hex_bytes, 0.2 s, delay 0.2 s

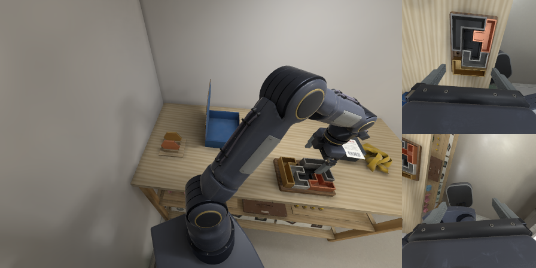R 469 306 -110, 0 100 0, 36 0 -93, 110. L 452 546 333, 1 100 0, -11 0 -99, 110. Base. Head 69 50. Camera 1569, 0 77 64, 100 0 0

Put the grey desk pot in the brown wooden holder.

done
